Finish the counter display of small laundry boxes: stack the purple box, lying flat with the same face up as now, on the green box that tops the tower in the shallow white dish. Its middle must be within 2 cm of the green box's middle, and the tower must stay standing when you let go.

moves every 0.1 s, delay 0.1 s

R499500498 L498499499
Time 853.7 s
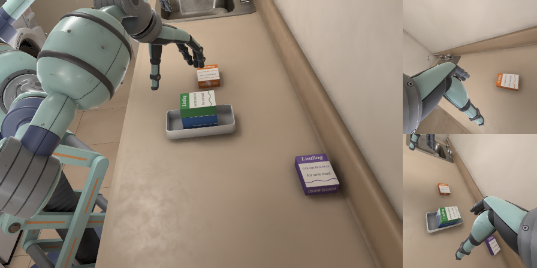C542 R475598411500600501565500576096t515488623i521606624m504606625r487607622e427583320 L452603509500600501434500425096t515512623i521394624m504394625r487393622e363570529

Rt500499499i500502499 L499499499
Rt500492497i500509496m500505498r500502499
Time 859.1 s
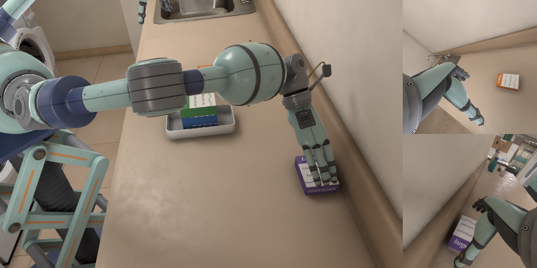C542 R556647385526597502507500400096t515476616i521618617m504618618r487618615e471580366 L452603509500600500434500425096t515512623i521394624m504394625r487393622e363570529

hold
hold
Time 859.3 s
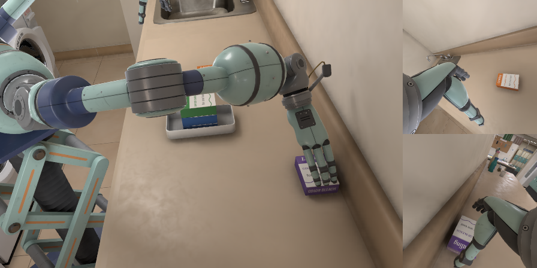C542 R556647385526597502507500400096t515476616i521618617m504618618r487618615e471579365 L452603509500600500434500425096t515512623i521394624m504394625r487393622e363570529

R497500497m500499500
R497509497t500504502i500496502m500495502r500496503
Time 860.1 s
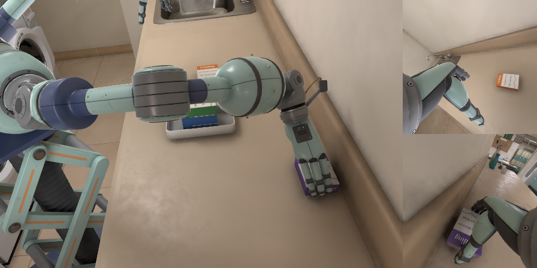C542 R555657385526597502507500400096t515481620i521611621m504610623r488610620e472583366 L452603509500600500434500425096t515512623i521394624m504394625r487393622e363570529

Rt500505503i500494503m500495501r500495501
Rt500505503i500494503m500495501r500495500
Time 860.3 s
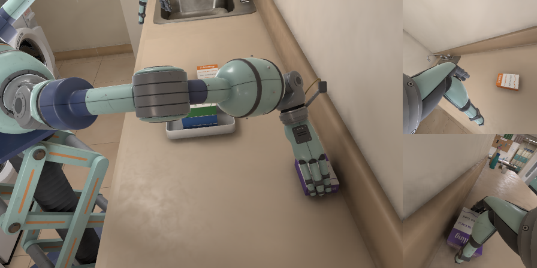C542 R555658385526597502507500400096t515483620i521608623m504607625r488607621e473583366 L452603509500600500434500425096t515512623i521394624m504394625r487393622e363570529

R498498497t500505502i500499500m500496500r500495500
Rt500506502m500495500r500495500
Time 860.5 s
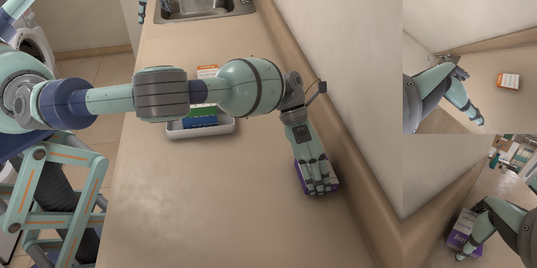C542 R555658385526597502507500400096t515486622i521605625m504604625r488603621e473583366 L452603509500600500434500425096t515512623i521394624m504394625r487393622e363570529

Rt500501500m500495500r500494500
Rm500494500r500499500
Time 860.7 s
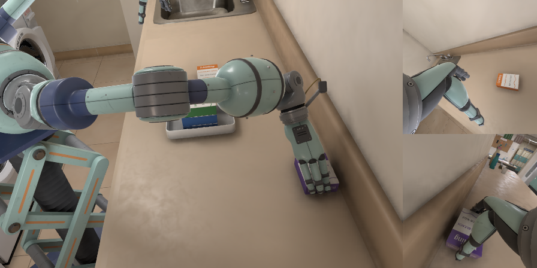C542 R555658385526597502507500400096t515486622i521605625m504601625r488600621e473583366 L452603509500600500434500425096t515512623i521394624m504394625r487393622e363570529

Rt500505502i500498501m500499501r500499500
Rt499511503i500496501r500499500
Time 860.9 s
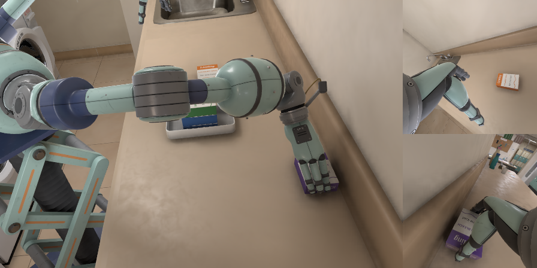C542 R555658385526597501507500400096t516485622i521603625m504600625r488600621e473583366 L452603509500600500434500425096t515512623i521394624m504394625r487393622e363570529

Rt499515504i500495501m500499500r500497501
Rm500496500
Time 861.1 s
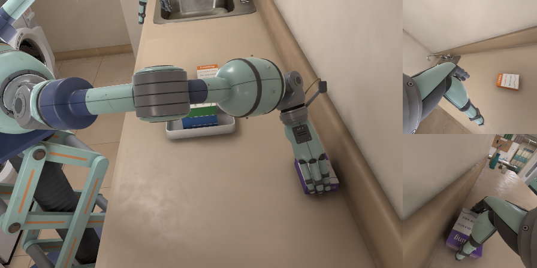C542 R555658385526597502507500400096t515488623i521603625m504601626r488600621e473583366 L452603509500600500434500425096t515512623i521394624m504394625r487393622e363570529

R498499498t499515504i500492502m500492500r500496501
hold
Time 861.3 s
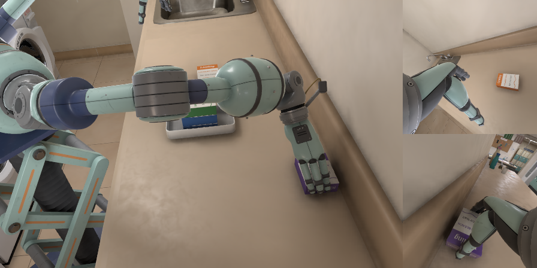C542 R555658385526597502507500400096t515488623i521602625m504601625r487600621e473583366 L452603509500600500434500425096t515512623i521394624m504394625r487393622e363570529

Rr500497501
hold
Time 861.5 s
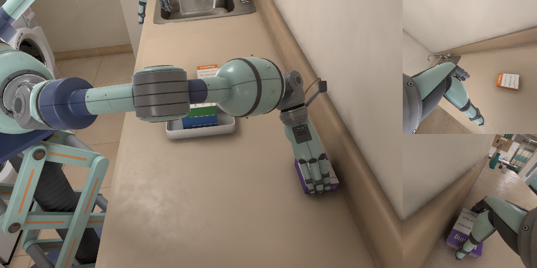C542 R555658385526597502507500400096t515487623i521602625m504600625r487600621e473583366 L452603509500600500434500425096t515512623i521394624m504394625r487393622e363570529

hold
R497493497
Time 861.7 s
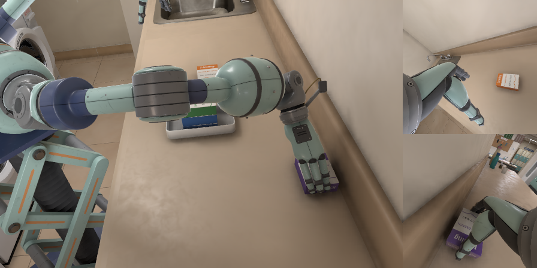C542 R555658385526597502507500400096t515487623i521602625m504600625r487601622e473583366 L452603509500600500434500425096t515512623i521394624m504394625r487393622e363570529

R497486497
R497476498500498500500
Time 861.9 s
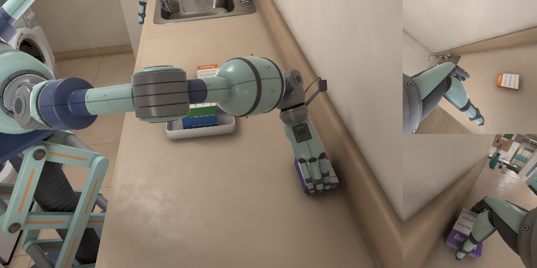C542 R555656385525597502507500400096t515487623i521602625m504600625r487600622e472583365 L452603509500600500434500425096t515512623i521394624m504394625r487393622e363570529

R495468499500494499500 L498499498
R491463500500489499500
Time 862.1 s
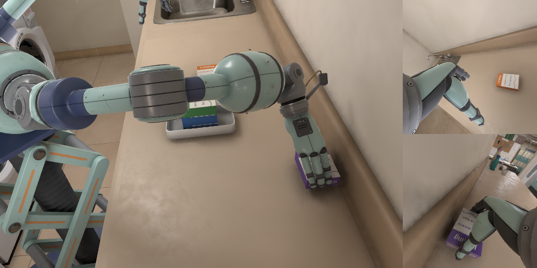C542 R555651386525597503510500400096t515487623i521602625m504600625r487600622e471582364 L452603509500600500434500425096t515512623i521394624m504394625r487393622e363570529

R487461502500485500500
R482462506499483500500e489486490
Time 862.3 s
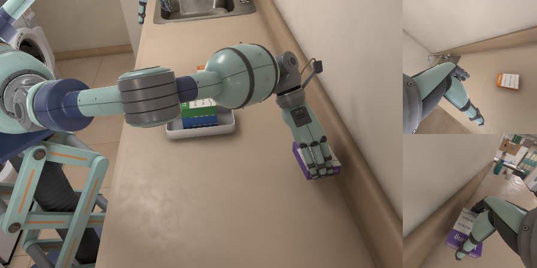C542 R553643387526596505520500402096t515487623i521602625m504600625r487600622e469580360 L452603509500600500434500425096t515512623i521394624m504394625r487393622e363570529

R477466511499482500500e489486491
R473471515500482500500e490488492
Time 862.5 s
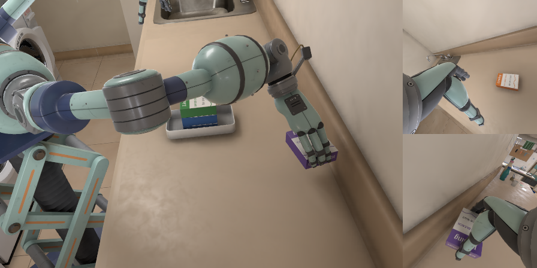C542 R548634391524597509536500407096t515487623i521602625m504600625r487600622e463577352 L452603509500600500434500425096t515512623i521394624m504394625r487393622e363570529

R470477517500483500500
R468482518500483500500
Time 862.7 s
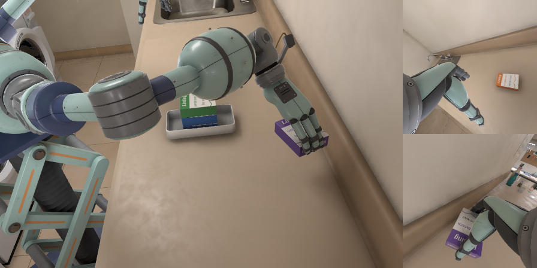C542 R543630394524596512546500411096t515487623i521602625m504600625r487600622e461576350 L452603509500600500434500425096t515512623i521394624m504394625r487393622e363570529

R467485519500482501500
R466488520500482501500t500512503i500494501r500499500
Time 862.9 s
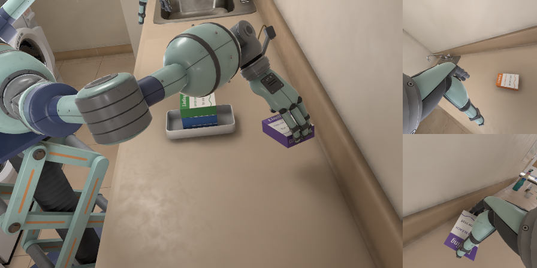C542 R535626401521597515560500420081t515499626i521596627m504594626r487598622e456575345 L452603509500600500434500425096t515512623i521394624m504394625r487393622e363570529

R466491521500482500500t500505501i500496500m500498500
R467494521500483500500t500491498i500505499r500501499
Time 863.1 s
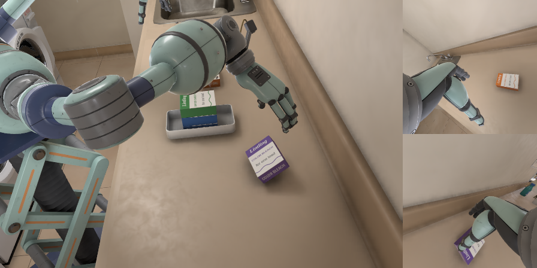C542 R530624405519597517568499427076t515502627i521594627m504593626r487598622e455574344 L452603509500600500434500425096t515512623i521394624m504394625r487393622e363570529

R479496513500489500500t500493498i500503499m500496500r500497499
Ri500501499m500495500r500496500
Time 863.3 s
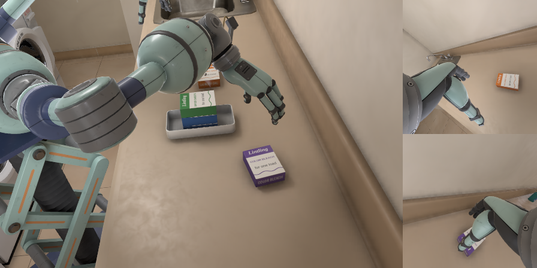C542 R523623410517597519576499435081t515498626i521596627m504592626r487598622e453574342 L452603509500600500434500425096t515512623i521394624m504394625r487393622e363570529

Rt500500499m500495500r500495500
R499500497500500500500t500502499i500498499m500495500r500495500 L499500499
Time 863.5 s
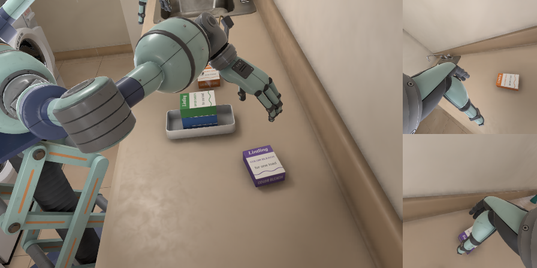C542 R523623410517597519577499436080t515496625i521595626m504588626r487594622e453574341 L452603509500600500434500425096t515512623i521394624m504394625r487393622e363570529

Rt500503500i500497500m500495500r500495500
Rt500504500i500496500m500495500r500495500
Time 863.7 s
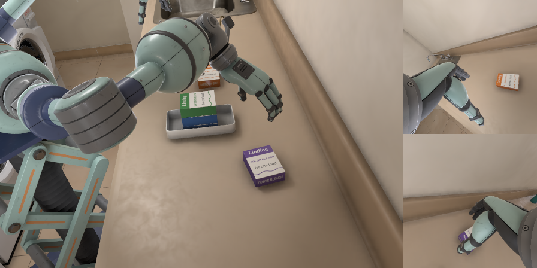C542 R523623410517597519577499436077t515498625i521594626m504586626r488592621e453574341 L452603509500600500434500425096t515512623i521394624m504394625r487393622e363570529

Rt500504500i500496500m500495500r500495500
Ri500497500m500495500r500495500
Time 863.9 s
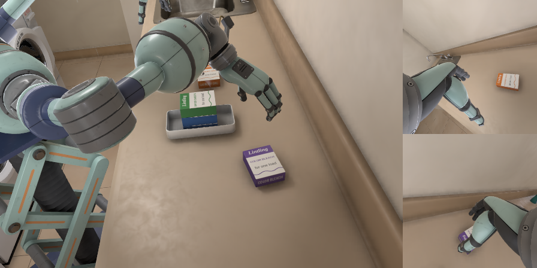C542 R523623410517597519577499436072t515500625i521591626m504582626r488589622e453574341 L452603509500600500434500425096t515512623i521394624m504394625r487393622e363570529

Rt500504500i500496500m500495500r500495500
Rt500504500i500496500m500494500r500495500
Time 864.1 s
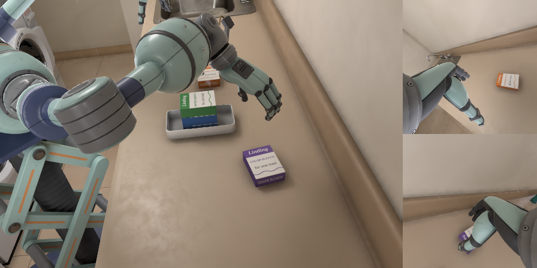C542 R523623410517597519577499436067t515502625i521589626m504579626r488585622e453574341 L452603509500600500434500425096t515512623i521394624m504394625r487393622e363570529

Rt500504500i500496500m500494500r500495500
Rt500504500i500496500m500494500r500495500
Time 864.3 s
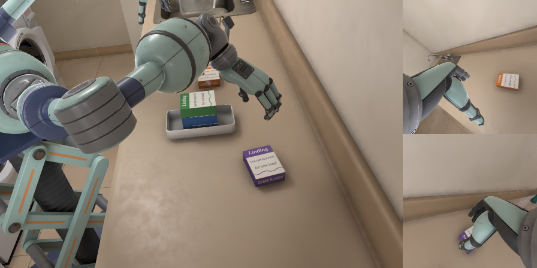C542 R523623410517597519577499436060t515506625i521586626m504574626r488581622e453574341 L452603509500600500434500425096t515512623i521394624m504394625r487393622e363570529

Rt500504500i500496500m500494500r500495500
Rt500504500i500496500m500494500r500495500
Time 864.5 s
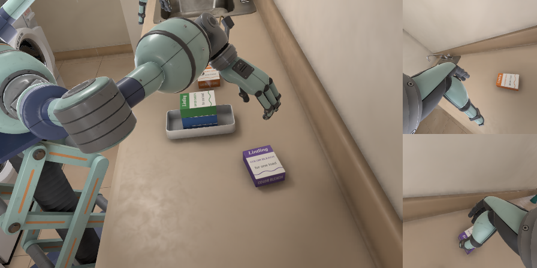C542 R523623410517597519577499436054t515508625i521583626m504571626r488578622e453574341 L452603509500600500434500425096t515512623i521394624m504394625r487393622e363570529

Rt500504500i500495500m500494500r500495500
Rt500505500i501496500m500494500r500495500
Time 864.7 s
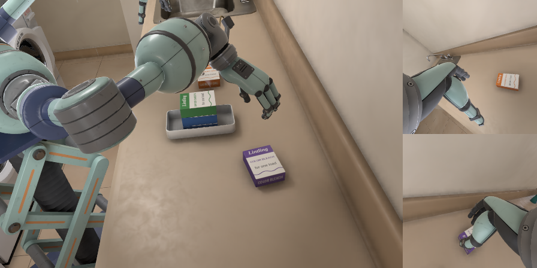C542 R523623410517597519577499436049t515510625i520581626m504567626r488575622e453574341 L452603509500600500434500425096t515512623i521394624m504394625r487393622e363570529

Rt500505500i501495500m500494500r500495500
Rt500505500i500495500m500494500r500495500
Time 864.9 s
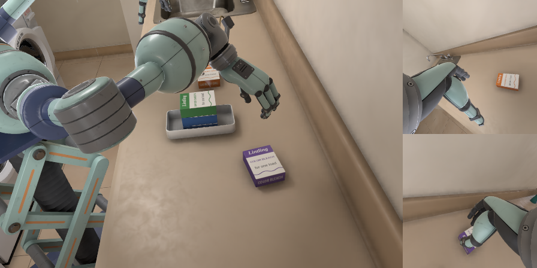C542 R523623410517597519577499436042t515513625i521578626m504563626r488572622e453574341 L452603509500600500434500425096t515512623i521394624m504394625r487393622e363570529

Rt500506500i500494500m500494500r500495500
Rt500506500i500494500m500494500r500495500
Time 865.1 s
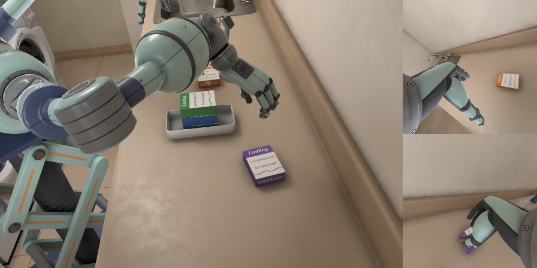C542 R523623410517597519577499436037t515516625i521575626m504560626r488569622e453574341 L452603509500600500434500425096t515512623i521394624m504394625r487393622e363570529

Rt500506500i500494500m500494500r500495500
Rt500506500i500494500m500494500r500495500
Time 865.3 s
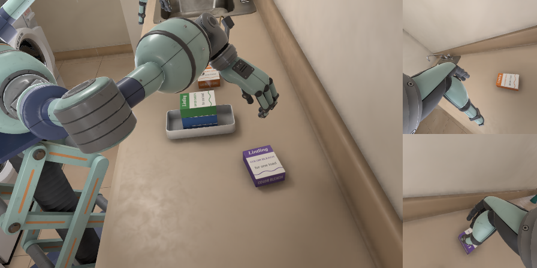C542 R523623410517597519577499436029t515520625i521571626m504556626r488566622e453574341 L452603509500600500434500425096t515512623i521394624m504394625r487393622e363570529

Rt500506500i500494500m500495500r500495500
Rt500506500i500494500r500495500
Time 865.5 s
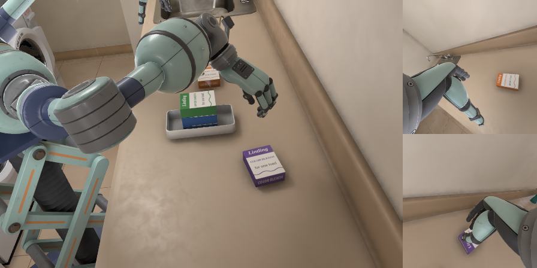C542 R523623410517597519577499436022t515523625i521567626m504553626r488563622e453574341 L452603509500600500434500425096t515512623i521394624m504394625r487393622e363570529

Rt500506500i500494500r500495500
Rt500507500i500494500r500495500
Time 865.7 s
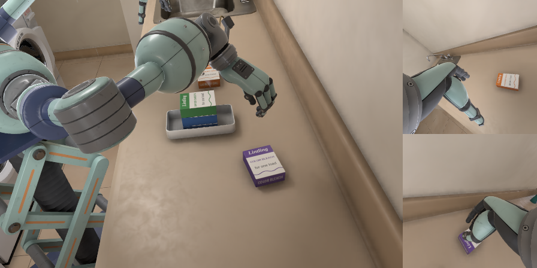C542 R523623410517597519577499436014t515528625i521563626m504550626r488559622e453574341 L452603509500600500434500425096t515512623i521394624m504394625r487393622e363570529

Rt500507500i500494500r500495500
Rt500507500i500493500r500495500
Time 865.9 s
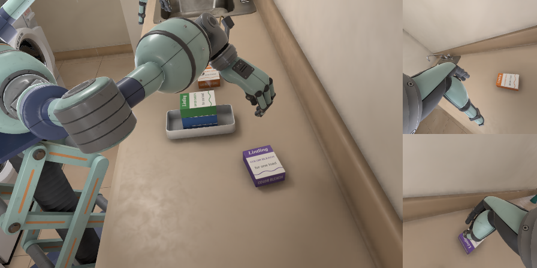C542 R523623410517597519577499436008t515532625i521559626m504550626r488556622e453574341 L452603509500600500434500425096t515512623i521394624m504394625r487393622e363570529

Rt500506499i500493499m500500499r500495500
R498500495500497500500t500499499i500503499m500510499r500506500
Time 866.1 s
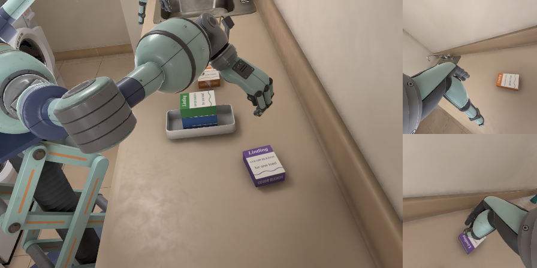C542 R523623410517597519577499436002t515536625i521554626m504550626r488553622e453574341 L452603509500600500434500425096t515512623i521394624m504394625r487393622e363570529

R499503492499493501500t500494500i500509500m500513500r500508499
R500507489497489501500t500490500i500513500m500513500r500513500
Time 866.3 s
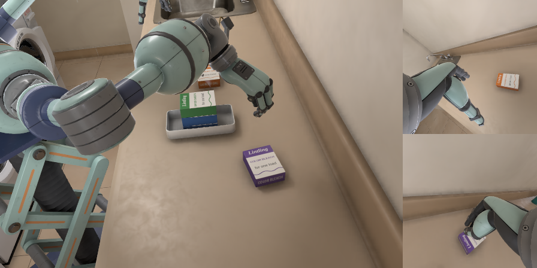C542 R523624409515597520580499440010t515534624i521558625m504558625r488558621e451574340 L452603509500600500434500425096t515512623i521394624m504394625r487393622e363570529

R500510486496486502500t500489500i500512500m500512500r500510500
R500512486496483502500t500489500i500511500m500512500r500511500
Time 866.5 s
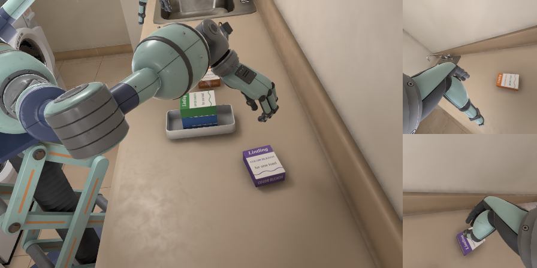C542 R523626407513597518584499446021t515529624i521565625m504564625r488564621e450574339 L452603509500600500434500425096t515512623i521394624m504394625r487393622e363570529

R500513487496483502500t500489500i500511500m500512500r500512500
R500514488495483502500t500489500i500511500m500511500r500513500
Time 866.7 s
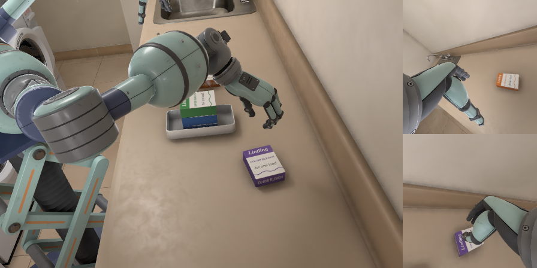C542 R523630404508598517592499460039t515520624i521574625m504574625r488572621e446574335 L452603509500600500434500425096t515512623i521394624m504394625r487393622e363570529

R501514488495483502500t500489500i500511500m500511500r500513500
R501515489496483501500t500489500i500511500m500511500r500512500
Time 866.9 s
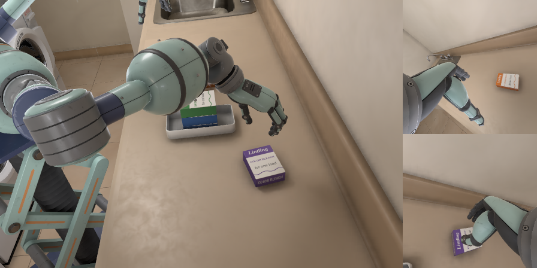C542 R523632402505599514595499469049t515515624i521579625m504579625r488579621e445573335 L452603509500600500434500425096t515512623i521394624m504394625r487393622e363570529

R500515490496483501500t500489500i500511500m500511500r500511500
R499515490495483500500t500489500i500511500m500511500r500511500
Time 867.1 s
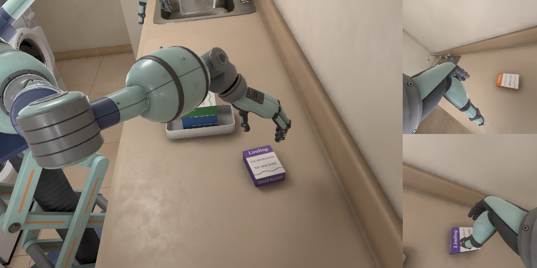C542 R523636400502599512598500482063t515508624i521586625m504586625r487587622e443573333 L452603509500600500434500425096t515512623i521394624m504394625r487393622e363570529

R500516491495483500500t500489500i500510500m500510500r500511500
R500517492495482500500t500489500i500510500m500510500r500510500
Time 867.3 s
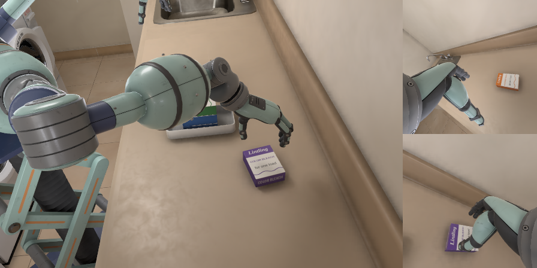C542 R523640398501600508600499498081t515499624i521595625m504595625r487596622e441573332 L452603509500600500434500425096t515512623i521394624m504394625r487393622e363570529

R500517493495483500500t500489499i500510499m500510500r500508500
R499515494496485500500t500492498i500507498m500509499r500508500
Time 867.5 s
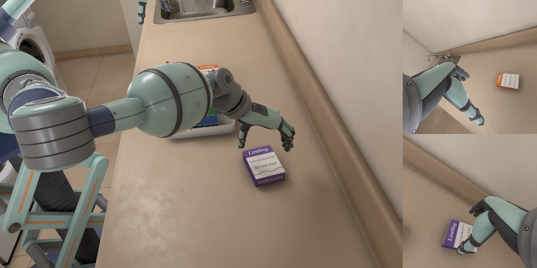C542 R524643397500600505600500509093t515493624i521601625m504600625r487601622e441573332 L452603509500600500434500425096t515512623i521394624m504394625r487393622e363570529

R499512496497487499500m500505500
R499508497498491499500m500502500
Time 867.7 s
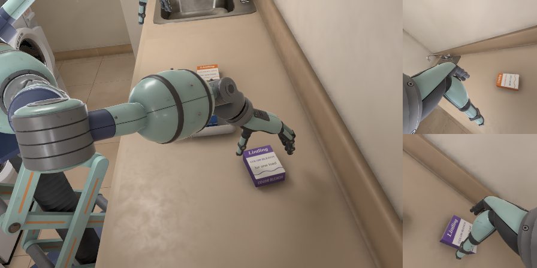C542 R524646396500600502598500519096t515488623i521604625m504606625r487606622e441574331 L452603509500600500434500425096t515512623i521394624m504394625r487393622e363570529

hold
hold
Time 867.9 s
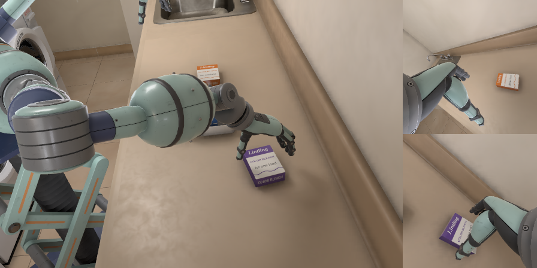C542 R524648395500600501597500525096t515487623i521602625m504607625r487607622e441574331 L452603509500600500434500425096t515512623i521394624m504394625r487393622e363570529

hold
hold
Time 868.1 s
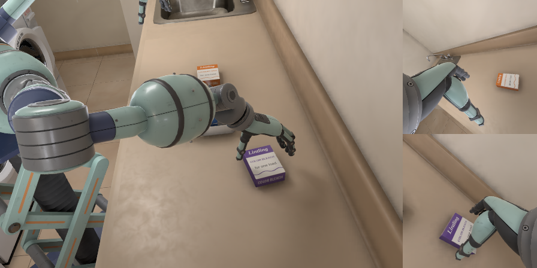C542 R524648395500600501597500525096t515487623i521602625m504607625r487607622e441574331 L452603509500600500434500425096t515512623i521394624m504394625r487393622e363570529

hold
hold
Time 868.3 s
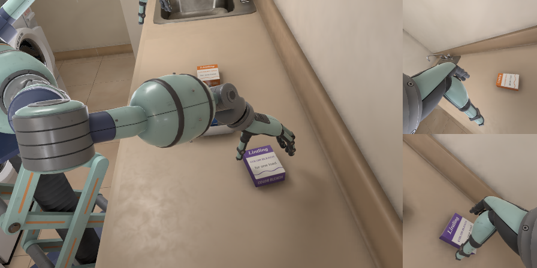C542 R524648395500600501597500525096t515487623i521602625m504607625r487607622e441574331 L452603509500600500434500425096t515512623i521394624m504394625r487393622e363570529

hold
hold
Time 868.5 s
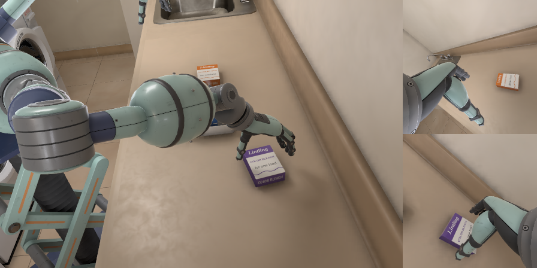C542 R524648395500600501597500525096t515487623i521602625m504607625r487607622e441574331 L452603509500600500434500425096t515512623i521394624m504394625r487393622e363570529

hold
hold
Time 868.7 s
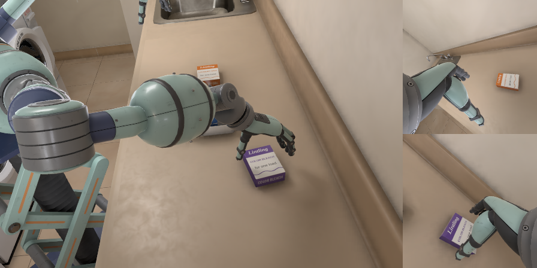C542 R524648395500600501597500524096t515487623i521602625m504607625r487607622e441574331 L452603509500600500434500425096t515512623i521394624m504394625r487393622e363570529

hold
hold
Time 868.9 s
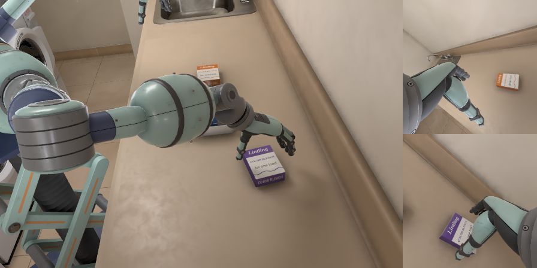C542 R524648395500600501597500524096t515487623i521602625m504607625r487607622e441574331 L452603509500600500434500425096t515512623i521394624m504394625r487393622e363570529

hold
R499510499499500500500t500507502i500501500m500499500r500498500
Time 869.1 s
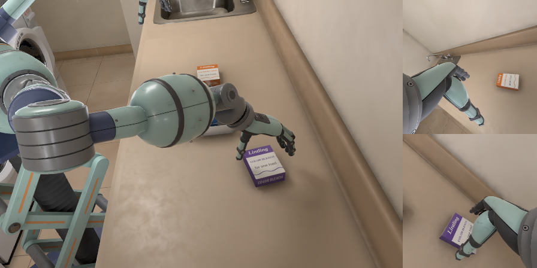C542 R524648395500600501597500524096t515487623i521602625m504607625r487607622e441574331 L452603509500600500434500425096t515512623i521394624m504394625r487393622e363570529

R499520499t500511502i500498500m500495500r500495500
R499521499i500497500r500495500
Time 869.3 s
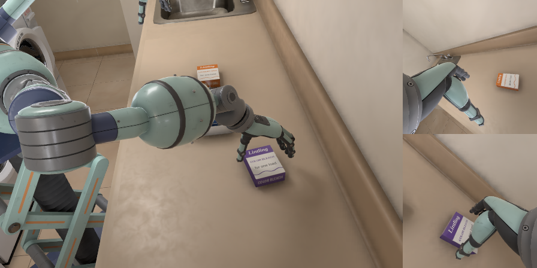C542 R524652395500600500597500524095t515493624i521601626m504605625r487605622e442575332 L452603509500600500434500425096t515512623i521394624m504394625r487393622e363570529

R499517498t500506500i500496500m500495500r500496500
R498511498t500504500i500496500m500495500r500495500
